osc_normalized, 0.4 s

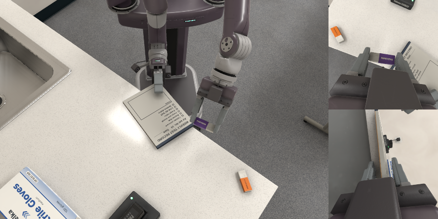R 477 -85 913, 100 -7 0, 0 0 100, 40. L 658 34 1018, 56 -36 -74, -54 -84 0, 61. Camera 1038 -114 1739, -52 4 -86, 10 100 -1

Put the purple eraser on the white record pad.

[0.000, 0.000, 0.000, 0.014, 0.000, 0.002, 1.00, 0.000, 0.000, 0.000, 0.000, 0.000, 0.000, -0.09]
